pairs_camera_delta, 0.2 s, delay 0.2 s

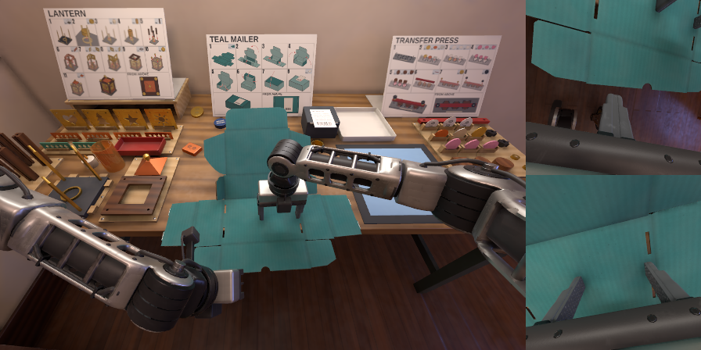R 46 106 581, 0 67 74, 100 -5 4, 88. L -64 225 455, 30 35 89, 95 -17 -25, 0. Base. Head 3 48. Camera 1337, 0 -67 -74

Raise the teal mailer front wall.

R: position x=+0 y=+9 z=+9 rotation rx=-0.3 ry=+0.0 rz=+0.0 | L: position x=+1 y=+12 z=+35 rotation rx=+14.1 ry=-1.3 rz=+0.9 | base forward=+0 left=+0 turn_left=+0.0 | head pan=+0.1 tilt=+0.0
